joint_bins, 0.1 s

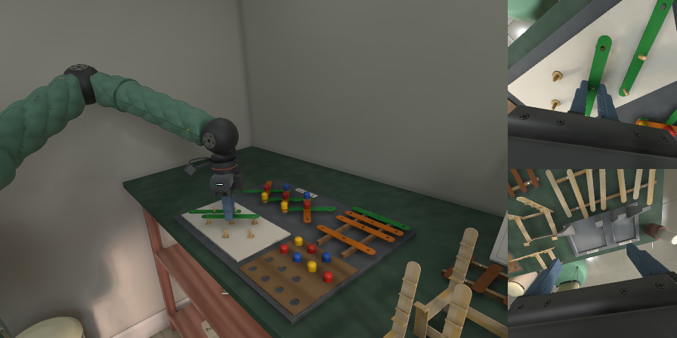R joints -19 123 23 104 120 -83 25, 679 -511 255, 0 0 -100, 0 -100 0, 110. L joints 119 51 -121 125 -80 74 25, 627 215 44, 0 0 -100, 67 75 0, 17. Torso joints 460. Base. Camera 309 -445 422, 49 80 -34, 83 -55 -9

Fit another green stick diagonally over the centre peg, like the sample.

128 128 128 128 128 128 128 255 127 128 128 128 127 128 128 1 128 128 128 128
